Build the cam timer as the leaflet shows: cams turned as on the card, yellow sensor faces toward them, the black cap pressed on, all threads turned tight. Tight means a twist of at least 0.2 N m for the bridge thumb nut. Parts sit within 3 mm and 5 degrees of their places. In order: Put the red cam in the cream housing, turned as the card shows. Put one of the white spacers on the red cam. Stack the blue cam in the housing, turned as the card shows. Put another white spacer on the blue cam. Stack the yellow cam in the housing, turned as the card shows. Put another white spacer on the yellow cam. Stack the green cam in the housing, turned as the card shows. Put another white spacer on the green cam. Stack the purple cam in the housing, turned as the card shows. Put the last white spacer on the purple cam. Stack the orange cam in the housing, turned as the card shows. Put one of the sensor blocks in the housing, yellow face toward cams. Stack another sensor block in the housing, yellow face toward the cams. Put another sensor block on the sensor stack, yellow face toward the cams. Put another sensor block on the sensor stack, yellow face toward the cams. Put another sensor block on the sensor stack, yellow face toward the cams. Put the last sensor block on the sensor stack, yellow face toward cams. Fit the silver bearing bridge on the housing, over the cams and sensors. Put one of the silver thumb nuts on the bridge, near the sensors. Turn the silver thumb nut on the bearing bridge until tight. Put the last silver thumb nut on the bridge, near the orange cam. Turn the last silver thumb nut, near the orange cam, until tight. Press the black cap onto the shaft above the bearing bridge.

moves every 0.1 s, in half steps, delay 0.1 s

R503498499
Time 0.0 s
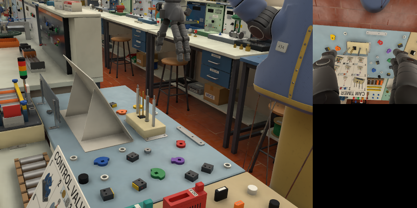C522 R515557535500600500550500413152t500408677i515590678m485590678e529447642

R503492499
R504480500e497486501
R504464500e496468500
R504450500e496458500
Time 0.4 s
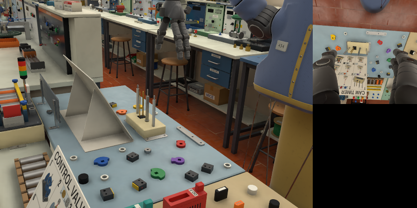C522 R514554535500600500550500413152t500408677i515590678m485590678e529445642

R503444499e500456500
R503446499e500458500
R503454499e497462501
R503458499e496464500
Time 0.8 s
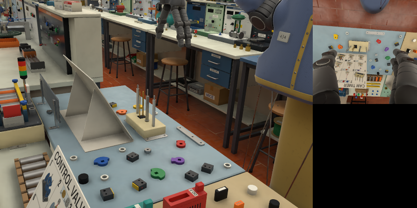C522 R515544535500600500550500413152t500408677i515590678m485590678e530435642

R503458499e496464500
R504462500e494464500
R504476500e492474499
hold
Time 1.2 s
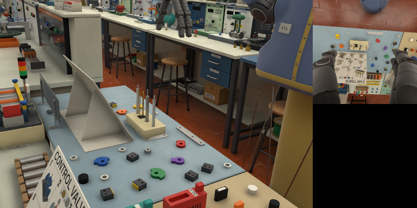C522 R514536535500600500550500413152t500408677i515590678m485590678e529426642

hold
hold
hold
hold
B503501500
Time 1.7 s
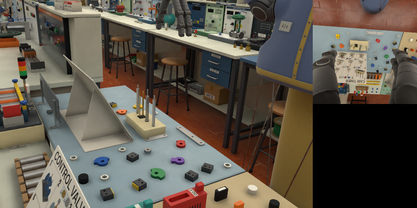C522 R514535535500600500550500413152t500408677i515590678m485590678e529425642

B511504500
B522507500
B531510500
B536512500
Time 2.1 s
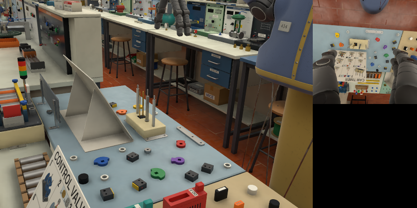C522 R512535531500600499550500413152t500408677i515590678m485590678e525425638

B537513500
B532511500
B522507500
hold
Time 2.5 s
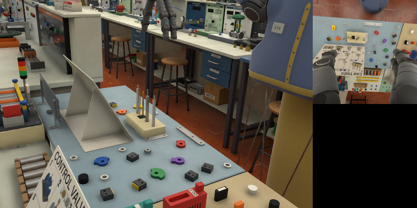C522 R500536518500600500550500413152t500408677i515590678m485590678e515425626

hold
hold
hold
hold
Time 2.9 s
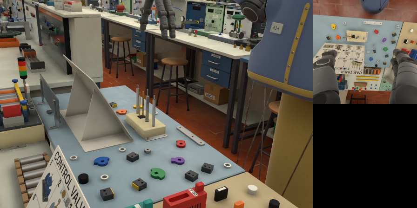C522 R500535518500600499550500413152t500408677i515590678m485590678e514424625

hold
hold
hold
hold
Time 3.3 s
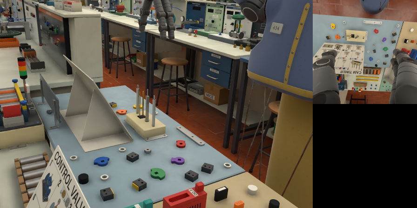C522 R499535517500600500550500413152t500408677i515590678m485590678e513425624

R503498499
hold
hold
hold
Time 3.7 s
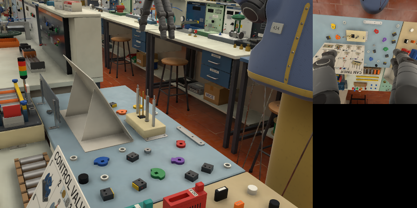C522 R499535517500600500550500413152t500408677i515590678m485590678e513425624

hold
hold
hold
hold
R497502507500496500500t500504500i500496500m500496500
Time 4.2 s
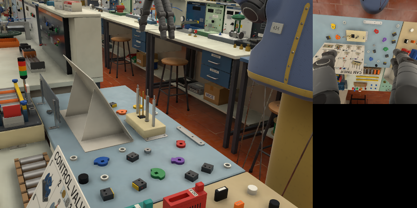C522 R499535517500600500550500413152t500408677i515590678m485590678e513425625

R489508517500490500500t500512500i500488500m500488500
R480516529500484500500
R472520541500478500500t500510499i500490499m500490499
R461528552500470500500t500508499i500490499m500490499e493516540
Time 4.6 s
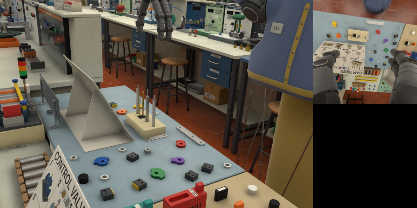C522 R496537521500600500556500417139t500418677i515580679m485580679e512426628

R453534561500464500500t500507500i500489500m500489500e494518545
R448536568501462503500t500506500i500488500m500488500e492522550
R445538571501462503500t500506500i500487500m500487500e478542558
R445540571499460502500t500507500i500488500m500488500e470558561
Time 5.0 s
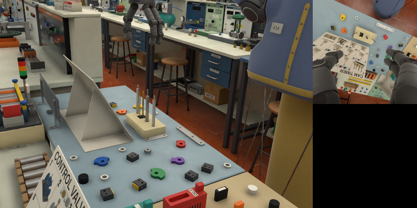C522 R485545534500600500575499434118t500427677i515568678m485568678e511430638

R444542573500460500500t500508500i500488500m500488500
R446540574502460501500t500508500i500488500m500488500
R448538570501460503500t500509500i500488497m500488497
R448538570501458503500t500509500i500488492m500488492e485554552
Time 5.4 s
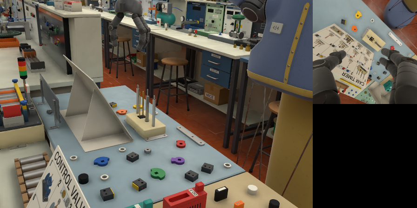C522 R472555550501600499592499460095t500436677i515553678m485553678e507440651

R445540571501460503500t500510500i500488487m500488487
R444542573501460503500t500510500i500495493m500495493
R445540571501460503500t500510497i500496493m500496493
R445540571501460503500t500512490i500497494m500497494e488554543
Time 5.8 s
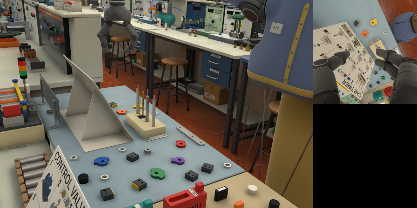C522 R460564566500600499599500490069t500447677i515538667m485538667e505449662

R445540571501460503500t500512485e488558543
R445540571500458500500t500511490i500499499m500499499e494542534
R443540570500458500500t500511499i500493497m500493497e492546531
R444540569501460503500t500499500i500500499m500500499e490556532
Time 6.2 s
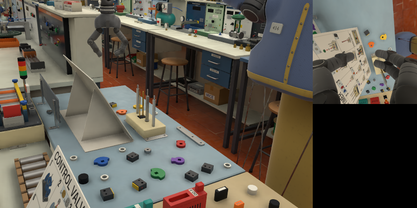C522 R447574582501600499598499521050t500462664i515535662m485535662e504459670

R444542569501460503500t500500497i500500499m500500499e494546528
R445542567501458503500t500497495i500503501m500503501e493546523
R443540566501458503500t500499497e490550520
R441544565499456502500t500499498i500501500m500501500e489546513
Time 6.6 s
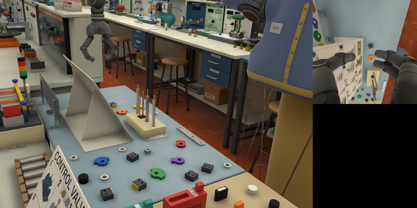C522 R435582595501600500588499547047t500464662i515534661m485534661e503469677

R439544560499456502500e486550508
R439544554501456503500e484546498
R442544546501456503500e480546490
R445540533500460504500e478546485
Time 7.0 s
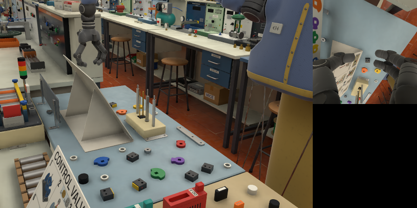C522 R420594611501600500565500576049t500464660i515535661m485535661e500478679

R452538525500464504500
R461530513499470502500e480532475
R468524505499476502500e481534478
R478516502501482503500e484528481
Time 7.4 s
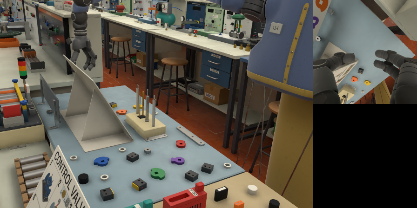C522 R409603617501600500542500591049t500463660i515535661m485535661e496486675

R487510501501488503500
hold
R503498499
hold
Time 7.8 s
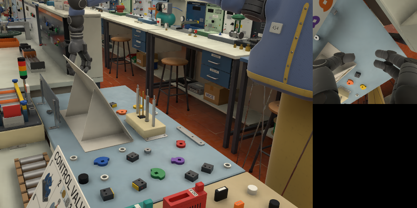C522 R405606617500600500533500594049t500463660i515535661m485535661e494489673

hold
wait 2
R503494497
R506492496
hold
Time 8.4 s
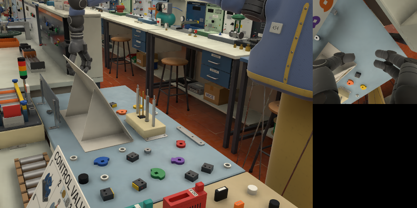C522 R405606617500600500533500594049t500463660i515535661m485535661e495489673

hold
hold
R505482498
R514466492500498500500
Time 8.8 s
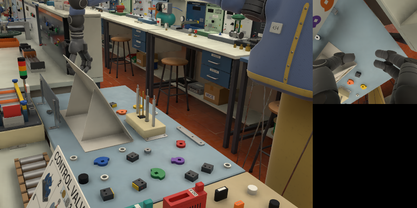C522 R405605617500600500533500594049t500463660i515535661m485535661e495488673

R535456477
R557456462500496500500
R577462444500494500500
R591470430501494498500e508486507
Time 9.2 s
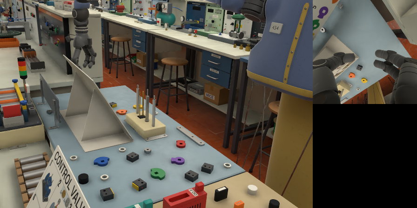C522 R414597611499600500531500595049t500463660i515535661m485535661e497485677

R596476423501494498500e504484500
R597478419499494497500e500488494
R596478417499492497500e496490488
R594478416499492497500e493488480
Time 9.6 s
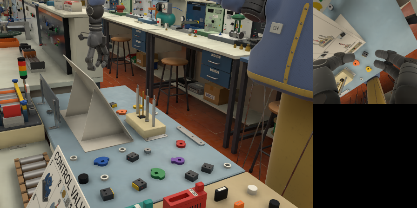C522 R434592594499600500526500597049t500463660i515535661m485535661e499482678

R595478414499494497500e490486470
R595478412499494497500e488486465
R595478414501494498500e485486460
R593480413499494497500e484486453
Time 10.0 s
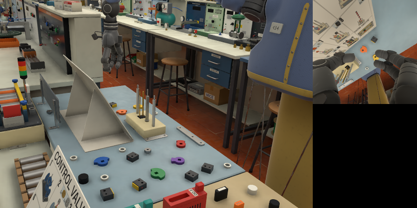C522 R454588576499600500521500598049t500463660i515535661m485535661e498478673

R593482413499494497500e485482449
R594482411499494497500e483482442
R594484411499494497500e482484435
R595488412499492497500e482484429
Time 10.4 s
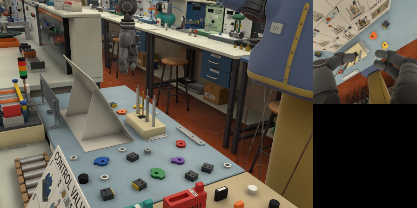C522 R473585558499600500517500599049t500463660i515535661m485535661e495472662

R595494412499492497500e482486425
R595500412499494497500e482492418
R594510411499494497500e481500409
R591522413499494497500e481506405
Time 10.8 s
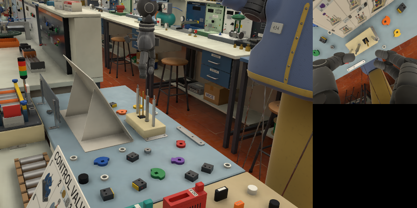C522 R493584539499600500512500599049t500463660i515535661m485535661e491468644

R588538416e480514400
R583550418498496499500e481526397
R576566424498494499500e483538399
R569576430
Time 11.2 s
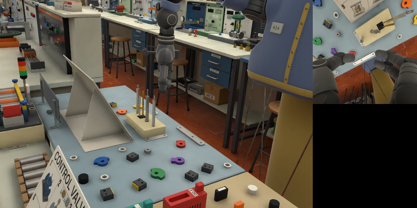C522 R511594521499600501508499600049t500463660i515535661m485535661e487469621

R562586434498496499500
R551592438
R541594447498498499500e491568422
R533588459498498499500e494562438
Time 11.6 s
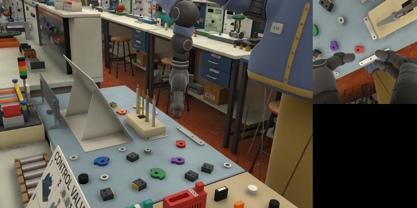C522 R523613507500600501506499600049t500463660i515535661m485535661e484481599

R523574472
R514560480
R508544490
R506530496
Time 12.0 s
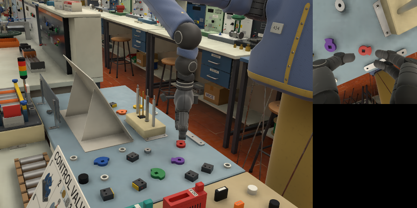C522 R527627502500600501505499600049t500463660i515535661m485535661e483492587

R503514497
R503502499
hold
hold
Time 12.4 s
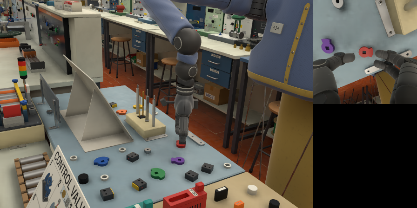C522 R527631501500600500505500600049t500463660i515535661m485535661e483496585

hold
hold
hold
R502500501
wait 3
R502504501500498500500
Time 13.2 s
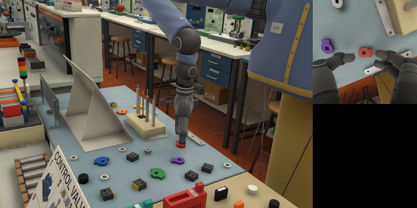C522 R527632502500600500505500600049t500463660i515535661m485535661e483496586

R502512501
R501518503500498500500
R501522503
R502522501
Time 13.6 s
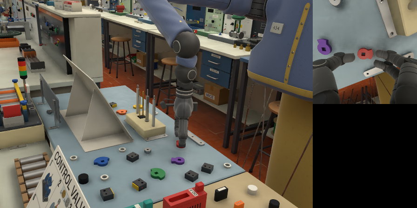C522 R527635502500600500504500600049t500463660i515535661m485535661e483498586

R503520499
R503516499
R503510499e502504494
Re501498498
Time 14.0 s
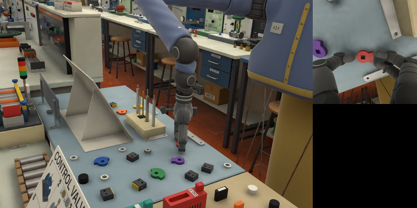C522 R527640502500600500504500600049t500463660i515535661m485535661e482502585

hold
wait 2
Rt500504499i500496499m500496499
Rt500505499i500495499m500495499
hold
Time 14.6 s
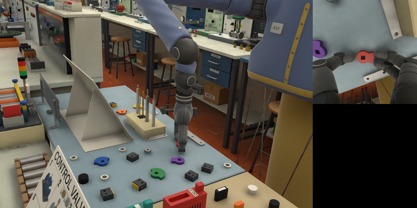C522 R527640502500600500504500600048t500464659i515534660m485534661e483501584

R502498501t500505500i500495500m500495500
Rt500502500i500499500m500499500
Rt500505498i500497499m500497499
Rt500508497i500495498m500495498
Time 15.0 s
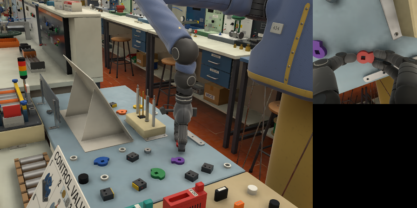C522 R527640502500600500504500600040t500468659i515531660m485531660e483501585

Rt500509496m500494497
R503494499i500494498m500494498
R503482499i500493498
R499464502500502500500
R493440506500510500500
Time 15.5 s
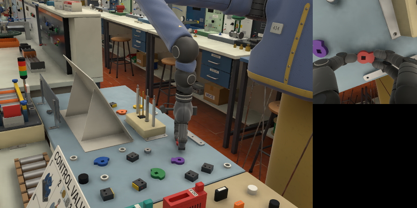C522 R527637502500600500504500600038t500469658i515531660m485530660e483500585

R487418512500518500500
R479400522502530501500
R470390529502540501500e504434563
R466384532502544501500e507430571
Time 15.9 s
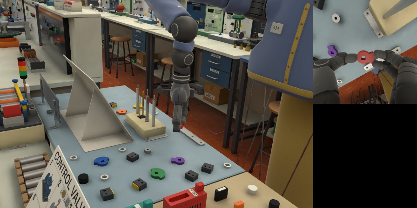C522 R523619506500600499521501598038t500469658i515530660m485530660e483490593

R466384532502546501500e509436572
R465390531501544498500e512446571
R461400534503544499500e514444570
R459426540502542501500e521438562
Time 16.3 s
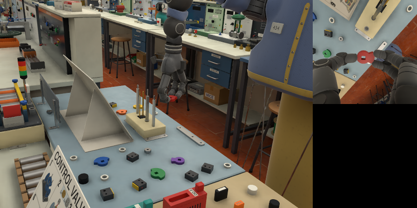C522 R515595513500600499552501585038t500469658i515530660m485530660e485476609

R454450547502542501500e519450563
R445474556503542499500e509484572
R439494565501542498500e503512576
R447504561502536501500
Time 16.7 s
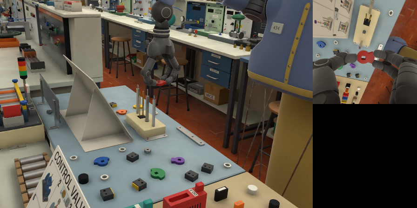C522 R503586525500600500577500564038t500469658i515530660m485530660e488466624

R458504548501528503500
R475510527501518503500
R489514513502508501500
R499510504
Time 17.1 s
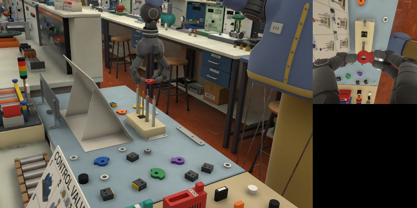C522 R495589534500600500587500549038t500469658i515530660m485530660e489469636

hold
R503498499499500502500
hold
R504496500
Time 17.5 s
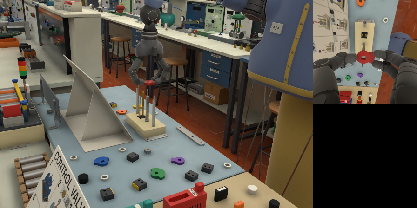C522 R494590534499600500587500549038t500469658i515530660m485530660e488470636

hold
hold
hold
R503496499
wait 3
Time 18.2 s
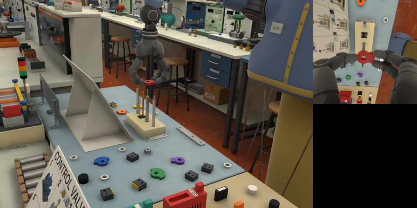C522 R494590534499600500587501549038t500469658i515530660m485530660e488470636

R503510497
R501520496
R501518496
R503510499
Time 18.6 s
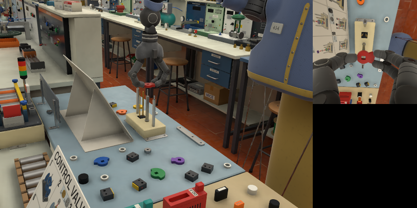C522 R494593534500600500587500549038t500469658i515530660m485530660e488472635

R504508500
R504508500
R503514499e497508497
R503522499e496510500
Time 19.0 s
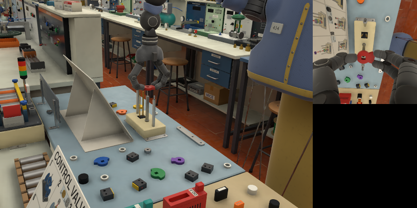C522 R494595534499600500587501549038t500469658i515530660m485530660e487474635

R503522499
R503518499
R503512499
R504510500
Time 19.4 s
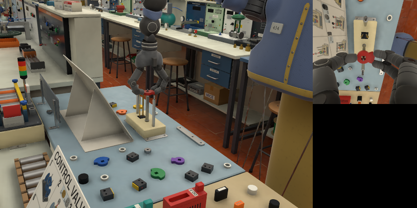C522 R494600533500600500587500549038t500469658i515530660m485530660e486475634

R504508501
R504510501
R503516499
R503526499
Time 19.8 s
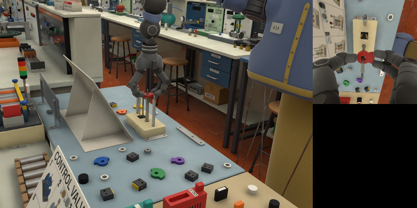C522 R494603534500600500587500549038t500469658i515530660m485530660e486477633

R502538501
R502544501
R503548499e491528495
R503550499
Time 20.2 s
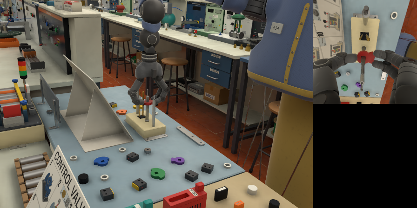C522 R494612533500600500587500549038t500469658i515530660m485530660e484482632

R502538501
R502524501
R504512501
R502506501
